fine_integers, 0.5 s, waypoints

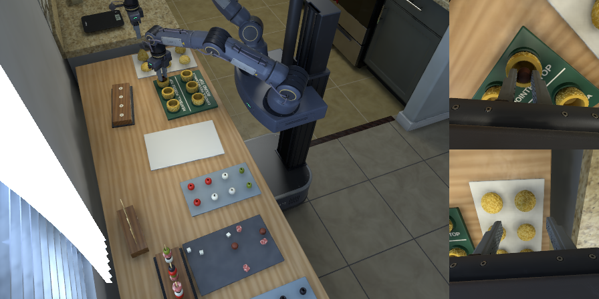R 551 -471 171, 0 0 -100, -1 -100 0, 67. L 504 -224 69, 0 0 -100, -85 -53 0, 22. Base. Camera 718 1142 1191, -23 -59 -78, -93 36 0
55078,-47150,17144,-31409,197,-39,6667,50412,-22387,6927,-27480,15171,12,2165,0,0,0

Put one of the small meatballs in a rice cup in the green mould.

55077,-47161,17140,-31408,198,-43,6667,50421,-22407,6518,-27509,15190,28,3265,1,28,0
